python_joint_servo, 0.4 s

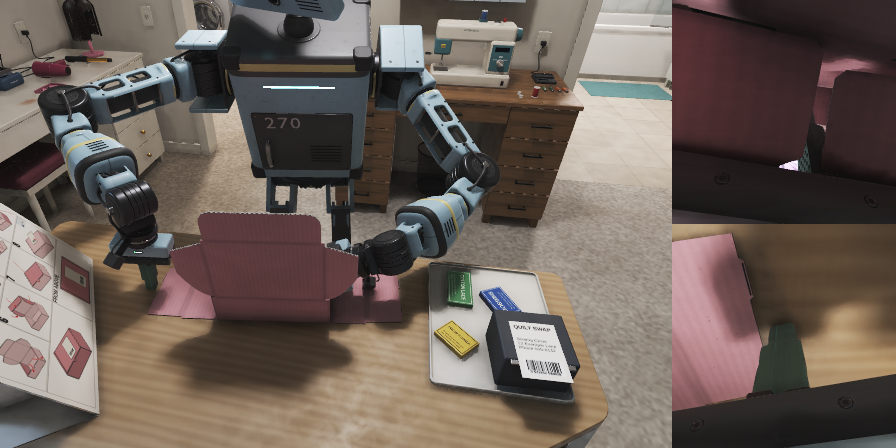R joints 111 50 -103 98 83 -78 47, 508 -304 13, 0 -7 -100, 3 -100 7, 0. L joints 79 33 -71 84 125 -48 105, 519 11 45, -5 -93 -38, 100 -6 0, 21. Torso joints 434. Base. Camera 1177 97 669, -80 -1 -59, -1 100 1
right.servo_j([1.939, 0.879, -1.805, 1.708, 1.452, -1.362, 0.821])
right.gripper.move(0.000)
left.servo_j([1.377, 0.573, -1.232, 1.461, 2.189, -0.843, 1.834])
left.gripper.move(0.021)
torso.move(0.434)
base.move(0.000, 0.000, 0.000)

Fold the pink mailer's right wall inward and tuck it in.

right.servo_j([1.932, 0.844, -1.797, 1.652, 1.458, -1.359, 0.782])
left.servo_j([1.341, 0.553, -1.210, 1.418, 2.215, -0.856, 1.771])
left.gripper.move(0.022)
torso.move(0.433)
